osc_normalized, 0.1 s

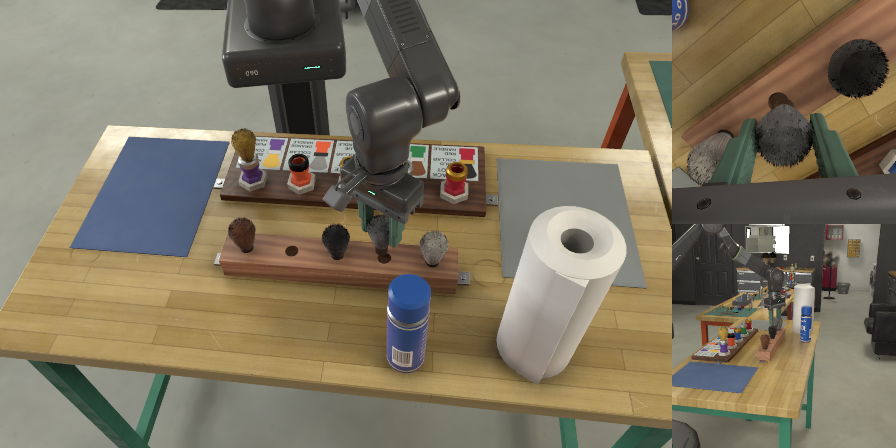R 663 149 880, 1 0 -100, -67 -74 -1, 41. Camera 1212 88 1566, -64 -1 -77, 6 100 -6

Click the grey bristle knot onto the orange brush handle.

[-0.097, -0.061, 0.042, 0.000, -0.001, 0.070, 0.41]
